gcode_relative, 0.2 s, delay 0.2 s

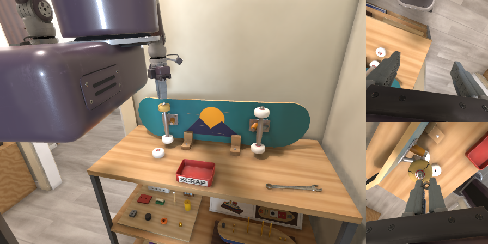R 553 -120 258, -1 0 -100, -74 -67 1, 12. L 329 150 350, 0 0 -100, 0 100 0, 94. Base. Camera -231 -328 495, 90 15 -41, 13 -99 -6

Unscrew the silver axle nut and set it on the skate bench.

T1 G91 G1 X-28.4 Y-1.4 Z-32.5 A-0.3 B0.1 C-11.0 S8.6
T2 G91 G1 X-0.5 Y-0.2 Z0.2
